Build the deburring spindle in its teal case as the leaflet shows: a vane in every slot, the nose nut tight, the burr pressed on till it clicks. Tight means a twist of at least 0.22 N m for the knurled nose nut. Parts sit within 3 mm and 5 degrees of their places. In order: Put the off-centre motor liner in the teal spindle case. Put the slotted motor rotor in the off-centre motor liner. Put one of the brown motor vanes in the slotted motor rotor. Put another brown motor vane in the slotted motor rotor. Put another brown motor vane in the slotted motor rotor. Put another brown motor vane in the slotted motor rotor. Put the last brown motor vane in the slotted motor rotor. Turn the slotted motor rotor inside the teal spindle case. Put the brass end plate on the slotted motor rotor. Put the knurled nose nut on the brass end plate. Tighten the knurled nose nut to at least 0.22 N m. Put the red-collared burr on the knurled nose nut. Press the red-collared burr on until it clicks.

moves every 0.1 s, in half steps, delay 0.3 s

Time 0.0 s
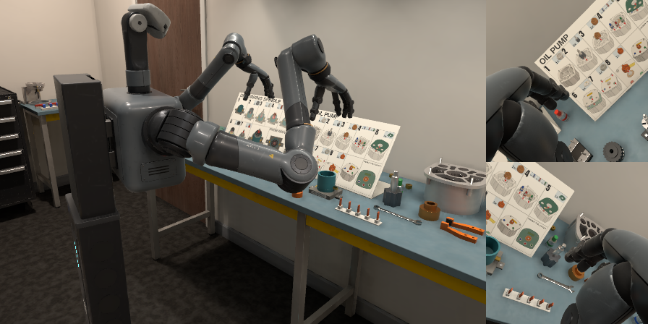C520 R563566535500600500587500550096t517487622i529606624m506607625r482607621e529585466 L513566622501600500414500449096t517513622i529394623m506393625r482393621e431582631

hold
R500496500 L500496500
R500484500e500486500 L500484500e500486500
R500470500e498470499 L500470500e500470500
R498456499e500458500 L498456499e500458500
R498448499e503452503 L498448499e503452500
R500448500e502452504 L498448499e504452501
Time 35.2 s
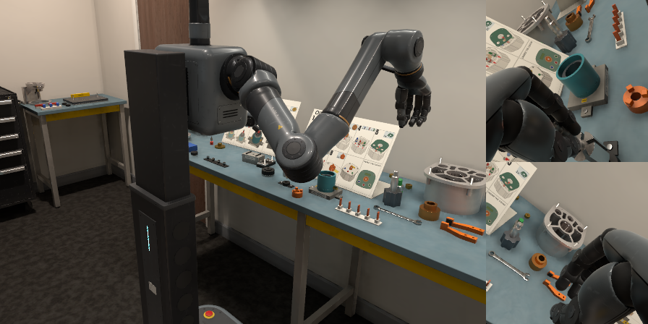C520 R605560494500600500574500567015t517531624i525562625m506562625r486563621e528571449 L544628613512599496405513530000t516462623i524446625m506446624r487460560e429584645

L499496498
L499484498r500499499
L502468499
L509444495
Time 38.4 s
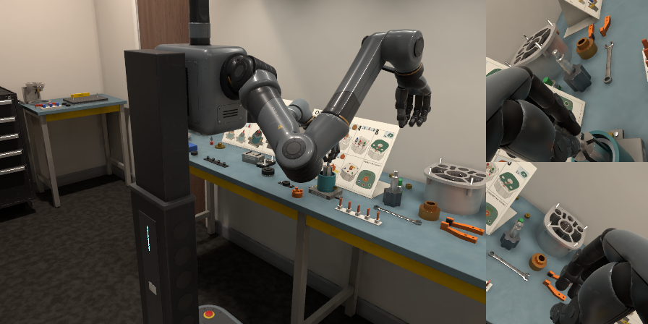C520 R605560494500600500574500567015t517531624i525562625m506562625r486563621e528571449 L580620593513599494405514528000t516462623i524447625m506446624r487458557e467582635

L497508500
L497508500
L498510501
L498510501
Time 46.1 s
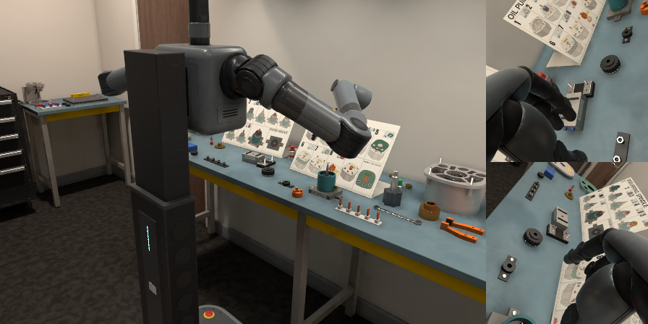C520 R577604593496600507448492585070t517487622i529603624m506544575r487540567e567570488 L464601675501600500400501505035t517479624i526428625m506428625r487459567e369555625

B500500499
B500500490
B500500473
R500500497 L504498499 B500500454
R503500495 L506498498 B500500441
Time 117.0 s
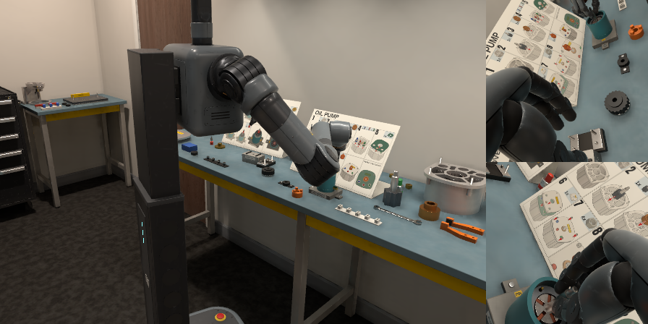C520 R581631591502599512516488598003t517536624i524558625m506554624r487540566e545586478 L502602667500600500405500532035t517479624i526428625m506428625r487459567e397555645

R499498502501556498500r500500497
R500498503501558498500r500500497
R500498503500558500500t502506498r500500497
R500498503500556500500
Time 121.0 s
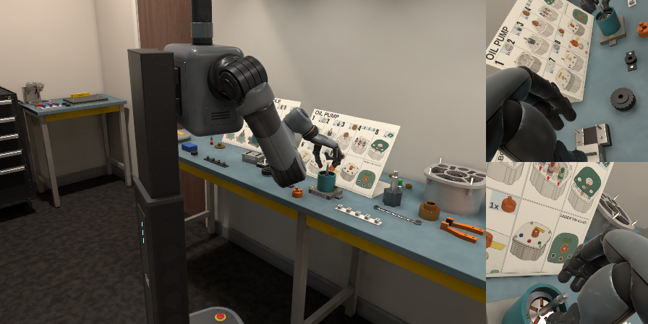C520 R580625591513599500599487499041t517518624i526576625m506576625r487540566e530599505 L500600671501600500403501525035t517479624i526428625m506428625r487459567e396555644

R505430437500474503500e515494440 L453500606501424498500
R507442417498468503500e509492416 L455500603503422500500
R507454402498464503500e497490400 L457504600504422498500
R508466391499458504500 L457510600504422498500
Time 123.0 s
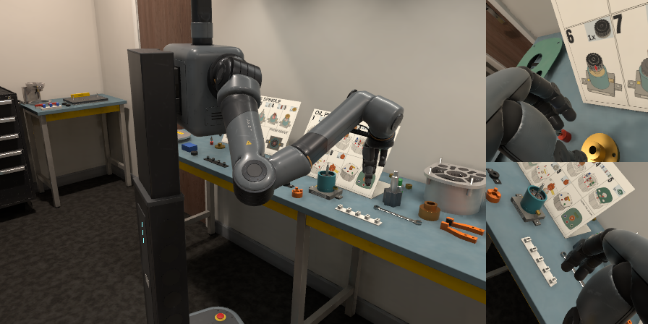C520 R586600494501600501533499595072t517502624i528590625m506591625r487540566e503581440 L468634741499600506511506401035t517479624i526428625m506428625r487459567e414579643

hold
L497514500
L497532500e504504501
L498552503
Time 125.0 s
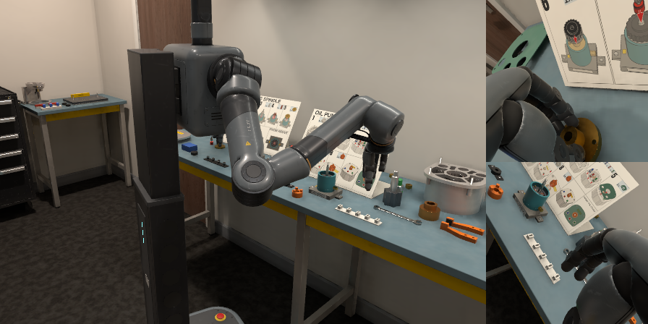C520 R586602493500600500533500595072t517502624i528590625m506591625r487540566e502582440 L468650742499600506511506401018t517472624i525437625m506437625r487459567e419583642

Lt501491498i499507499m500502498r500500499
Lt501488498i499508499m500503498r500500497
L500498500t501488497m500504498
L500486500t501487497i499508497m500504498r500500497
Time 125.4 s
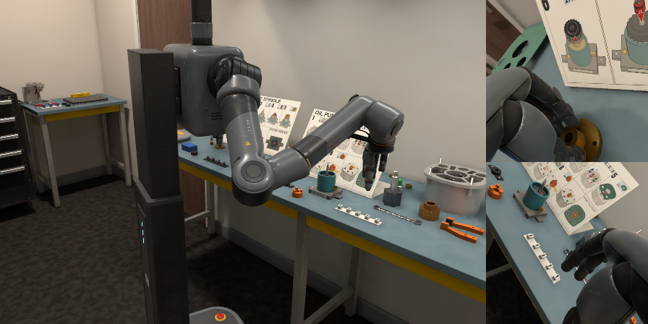C520 R586602493500600500533500595072t517502624i528590625m506591625r487540566e502582440 L468650742499600506511506401018t517474624i525439625m506440625r487459567e419583642

L500472500r500500497
L500462500i499509497m500505498
L500462500t502485496r500500497
L500476500t503483495i499510497m500506498
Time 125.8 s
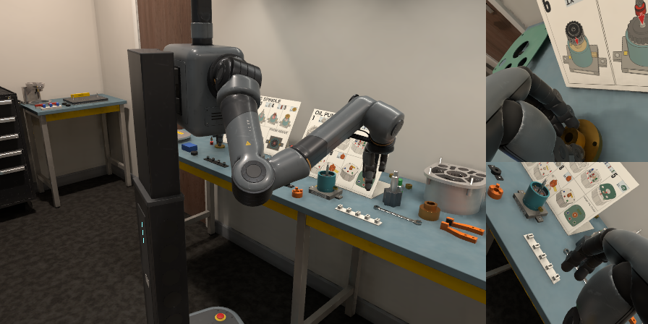C520 R586602494500600500533500595072t517502624i528590625m506591625r487540566e502582440 L467648742499600506511506401016t516472624i525439625m506440624r487459563e419583642

Lr500500497
L500498500
Lm500506497r500499498
L500494500
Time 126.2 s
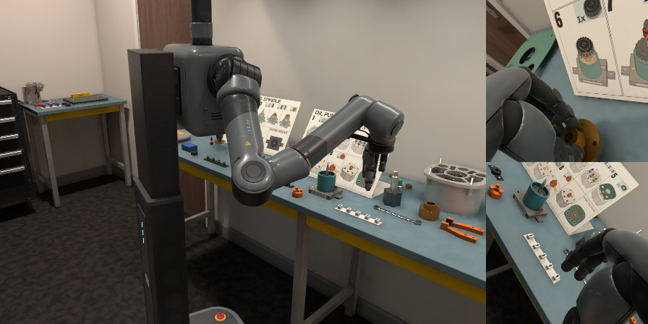C520 R586602493500600500533500595072t517502624i528590625m506591625r487540566e502582440 L468643742499600506511506401015t516472624i525439625m506441624r487459560e417581643

L501482498500504500500
L502468497500508500500r500499499
L504444491500516500500e466472503
L509424484500524500500e456460504
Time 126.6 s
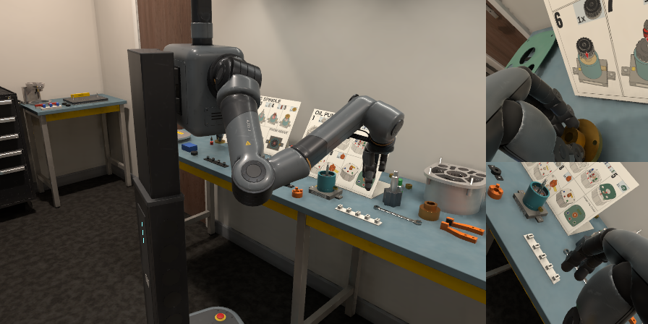C520 R586602494500600500533500595072t517502624i528590625m506591625r487540566e502582440 L468642742499600506510506401015t517471624i525439625m506441624r487458557e416581643

L519414472501528498500e453458501
L527418461500532500500
L535428449500536500500
L545436439498540499500
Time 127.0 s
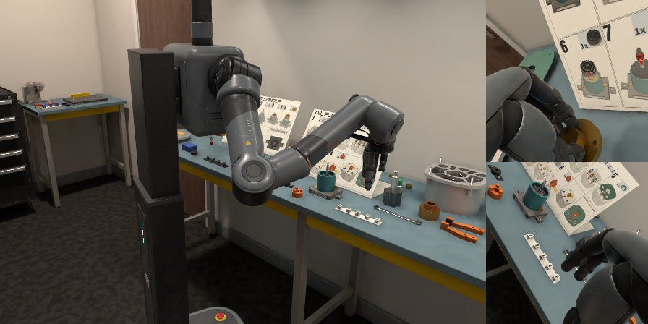C520 R586602494500600500533500595072t517502624i528590625m506591625r487540566e502582440 L469629740500600507497507400015t517471624i525439625m506441624r486458557e410576643

L554444426498546499500
L561452416498554499500
L568460406500560500500e476462500
L574468398500564500500e481458506
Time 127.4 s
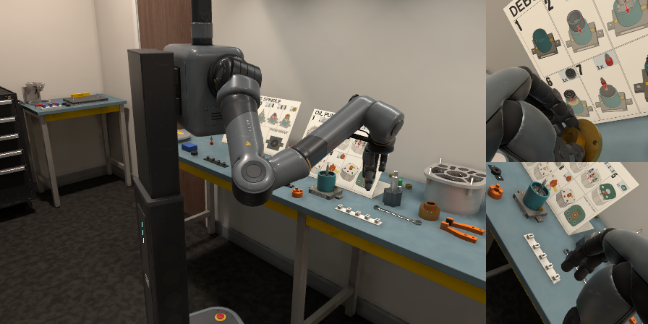C520 R586602494500600500533500595072t517502624i528590625m506591625r487540566e502582440 L478615729502600507470507405015t517471624i525439625m506441624r486458557e401568642

L576478394497570500500
L577486393497572500500
L577492393498574499500
L576496394497576498500
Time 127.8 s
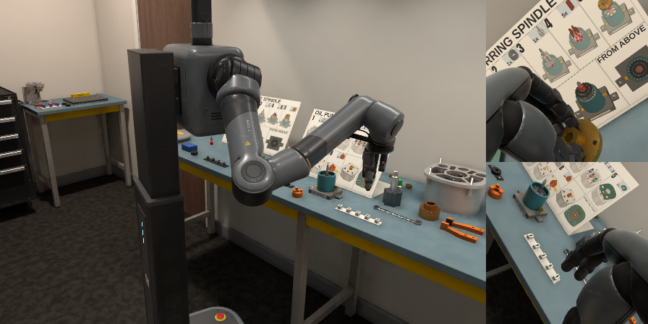C520 R586602493500600500533500595072t517502624i528590625m506591625r487540566e502582440 L493607708504600506431507428015t517471624i525439625m506441624r486458557e396561642

L578496396497578498500
L579496394500578497500
L579498394498578499500
L578498396497578498500
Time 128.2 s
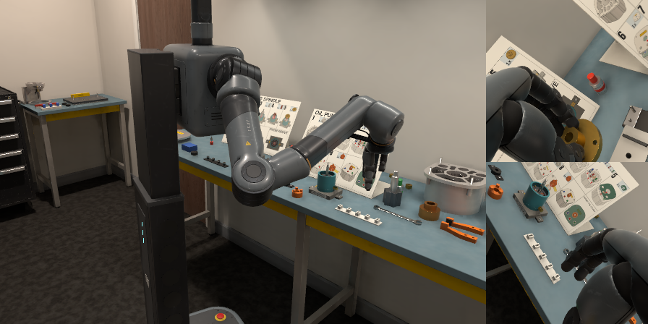C520 R586602493500600500533500595072t517502624i528590625m506591625r487540566e502582440 L510606686506600502403506475015t517471624i525439625m506441624r486458557e398553647

L579496397497578498500
L578496396497578498500
L579496394498576499500
L580496392498574499500
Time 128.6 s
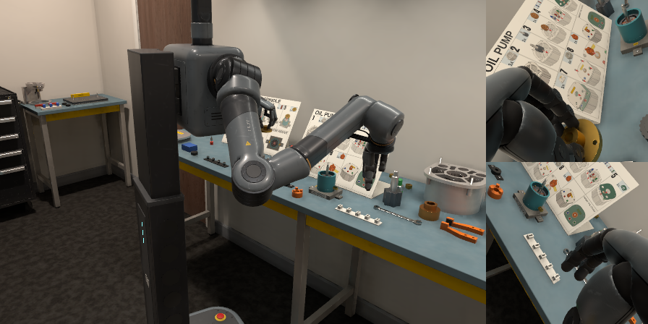C520 R586602493500600500533500595072t517502624i528590625m506591625r487540566e502582440 L526606663506600498405506532015t517471624i525439625m506441624r486458557e412548658

L582496393498572499500
L580496395498568499500
L579496394500564497500
L577496393500562497500t501484495i499511496m500505498
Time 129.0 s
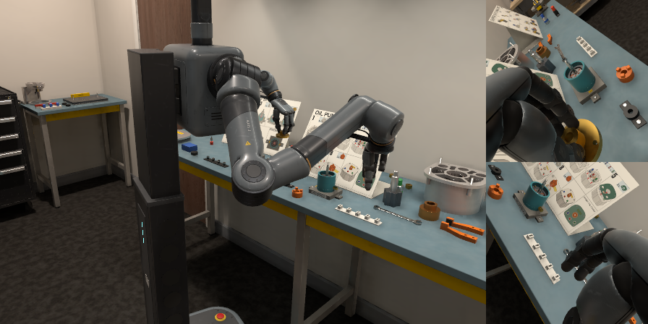C520 R586602494500600500533500595072t517502624i528590625m506591625r487540566e502582440 L543606641504600495437507577015t517471624i525439625m506441624r486458557e436560663

L576498394498558499500
L578498396498552499500
L576498397498546499500
L570502403501540498500
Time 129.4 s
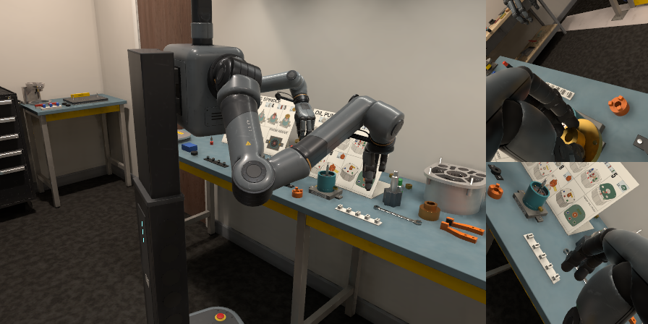C520 R586602494500600500533500595072t517502624i528590625m506591625r487540566e502582440 L560606618501600493480508598015t516471623i525439625m506441624r486458557e467567659

L555514424501530498500
L537528447501522498500
L518532474
L506528492
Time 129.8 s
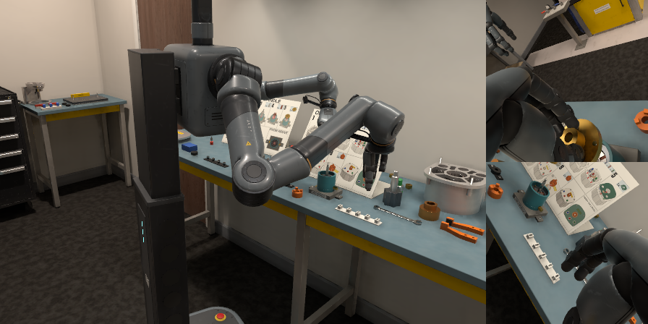C520 R586602493500600500533500595072t517502624i528590625m506591625r487540566e502582440 L576607596498600492513508599015t516472623i525440625m506441624r486458557e495565643

L501516503
L499506502498500499500
hold
hold
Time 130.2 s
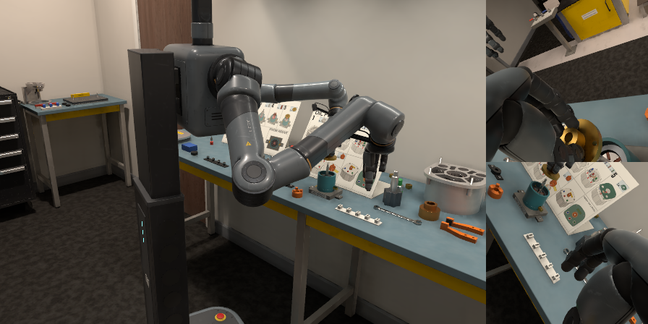C520 R586602493500600500533500595072t517502624i528590625m506591625r487540566e502582440 L580613591498600493520508598015t516472623i525440625m506441624r486458557e503565635

hold
hold
L499504504501500498500
L498512506503502500500
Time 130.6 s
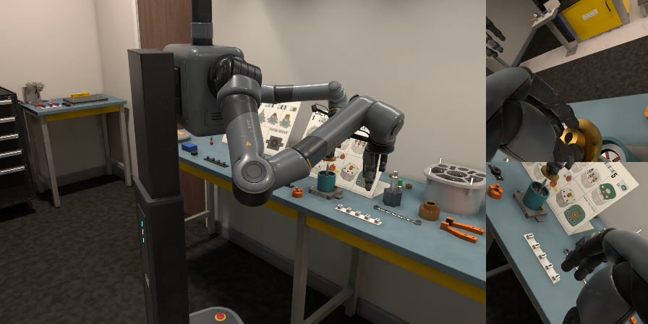C520 R586602493500600500533500595072t517502624i528590625m506591625r487540566e502582440 L580614591498600492520508598015t516472623i525440625m506441624r486458557e503565634

L498516506
L499514504
hold
hold
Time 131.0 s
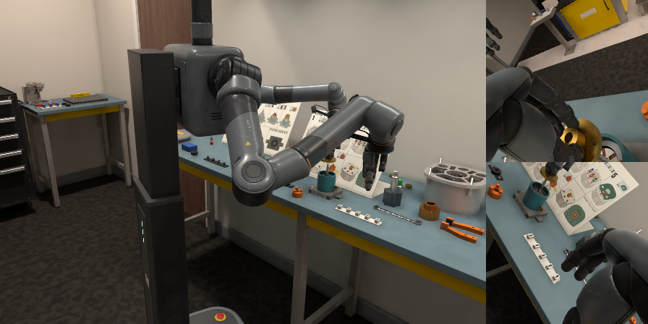C520 R586602494500600500533500595072t517502624i528590625m506591625r487540566e502582440 L580616592498600493521507598015t516472623i525440625m506441624r486458557e503566634

hold
hold
L500498500
L500500500500502500500
L500504500
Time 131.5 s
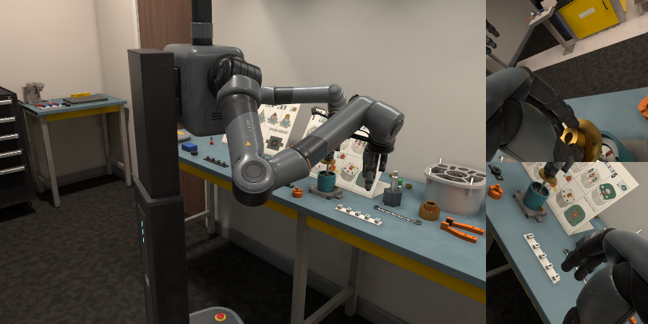C520 R586602493500600500533500595072t517502624i528590625m506591625r487540566e502582440 L580617593498600493521507597015t516472623i525440625m506441624r486458557e503566634

L500506500t503484496
L500508500
L499510502502500501500
L499510502
L499510502
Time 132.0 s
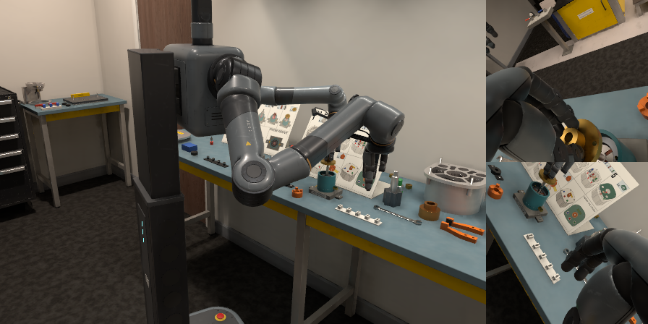C520 R586602493500600500533500595072t517502624i528590625m506591625r487540566e502582440 L580618593498600493522507597015t516472623i525440625m506441624r486458557e503566633

L500508500
L501506498
L501504498
L498508499
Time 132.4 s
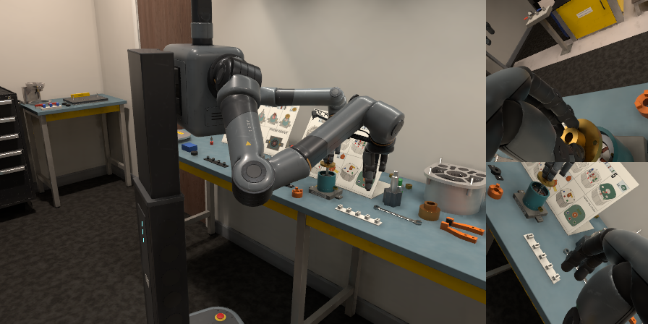C520 R586602493500600500533500595072t517502624i528590625m506591625r487540566e502582440 L580621593498600494522506597015t517472624i525440625m506441624r486458557e504567632

L497510500
L500498500
L500498500
hold
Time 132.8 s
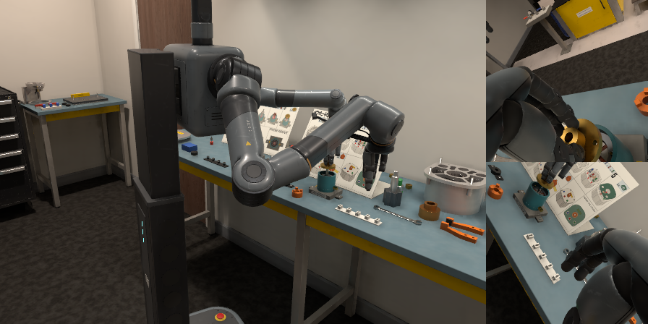C520 R586602493500600500533500595072t517502624i528590625m506591625r487540566e502582440 L580622593498600494522506597015t517472624i525440625m506441624r486458557e504567632

hold
hold
hold
hold
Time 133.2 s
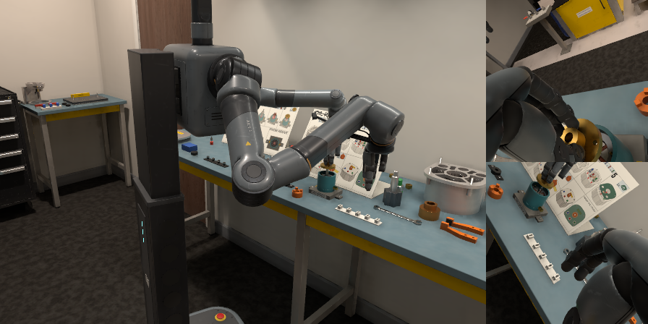C520 R586602493500600500533500595072t517502624i528590625m506591625r487540566e502582440 L580622593498600494522506597015t517472624i525440625m506441624r486458557e504567632

L500500503
hold
L500500503
L498500503
